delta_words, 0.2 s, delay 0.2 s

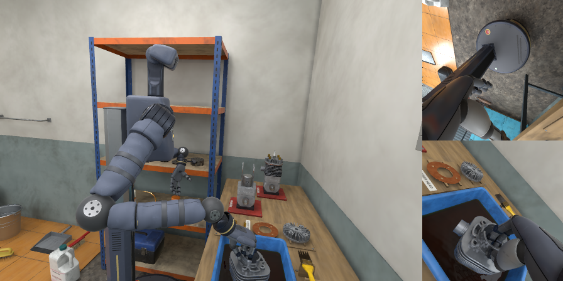R 127 499 601, 6 100 2, 98 -6 21, 0, tips 15 40 122, 26 54 124, 6 55 125, -10 41 57, -21 40 52. L -133 483 1113, 42 41 -81, 60 -80 -9, 96, tips 15 12 123, 21 -106 124, 4 -106 125, -13 -107 122, -28 -104 102. Base. Camera 602, 1 18 98, 100 -5 0

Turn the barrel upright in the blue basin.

R right 12 up 30 away 2 tipnear 3 ccw 4 tipleft 13t506537477i493481489m498481487r499501499l500501499 L left 1 away 1 tipaway 0
